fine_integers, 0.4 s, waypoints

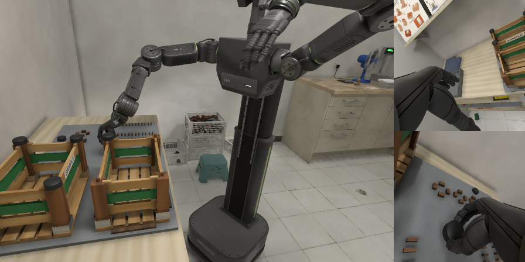R 619 -286 89, 1 0 -100, 48 -88 0, 34, tips 13 16 104, 20 62 105, 5 63 105, -8 34 51, -18 33 45. L 491 288 499, 0 0 -100, -100 0 0, 81, tips 13 10 103, 18 -89 104, 3 -90 105, -11 -90 102, -24 -88 86. Base. Camera 978 571 570, -66 -62 -42, -71 71 7
61875,-28606,8905,30435,7702,142,3404,1276,1583,10431,2049,6210,10546,547,6283,10546,-783,3377,5071,-1761,3315,4548,49094,28791,49921,22205,-22196,-26,8060,1261,1034,10330,1775,-8904,10425,338,-8953,10525,-1056,-9012,10210,-2367,-8787,8574,0,0,0

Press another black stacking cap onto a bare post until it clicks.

58921,-21740,16283,30443,7693,58,1881,1376,3181,10134,1949,5410,10446,548,5477,10344,-797,3478,4807,-1761,3415,4347,49075,28795,49924,22214,-22202,-34,8060,1261,1034,10330,1775,-8904,10425,338,-8953,10525,-1056,-9012,10210,-2367,-8787,8574,1,-29,1
